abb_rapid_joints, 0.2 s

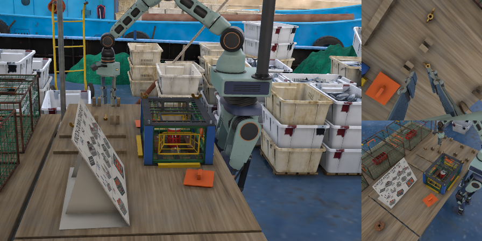R joints 17 51 12 87 -14 44 -55, 584 -81 104, -1 0 -100, 83 -56 -1, 32. Torso joints 443. Base. Camera 508 2008 681, -12 -94 -31, -99 11 4
MoveAbsJ [16.8,51.5,12.4,86.6,-13.8,44.0,-54.9], vmax, fine, tool0;
g_MoveTo 31.9;
Set_torso [442.5];
Set_base [0.0,0.0,0.0];

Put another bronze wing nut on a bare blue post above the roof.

MoveAbsJ [18.8,54.8,14.2,83.0,-17.0,44.3,-64.2], vmax, fine, tool0;
Set_base [0.0,-0.1,0.0];
